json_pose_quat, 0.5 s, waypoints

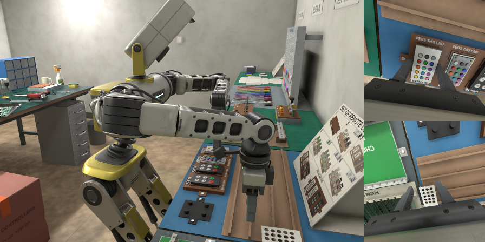R 479 -295 885, 0 0 -100, -10 99 0, 56. L 296 166 834, 0 0 -100, 6 -100 0, 62. Base. Camera 518 -908 1300, -32 90 -30, 94 33 -1
{"right": {"position": [0.479, -0.295, 0.885], "rotation": [0.001, 0.052, -0.999, 0.000], "gripper": 0.056}, "left": {"position": [0.296, 0.166, 0.834], "rotation": [0.001, -1.000, -0.030, 0.002], "gripper": 0.062}, "base": [0.000, 0.000, 0.000]}

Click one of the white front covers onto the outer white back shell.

{"right": {"position": [0.480, -0.295, 0.885], "rotation": [0.002, 0.052, -0.999, 0.000]}, "left": {"position": [0.296, 0.166, 0.842], "rotation": [0.000, -0.999, -0.034, 0.002]}, "base": [0.000, 0.000, -0.001]}
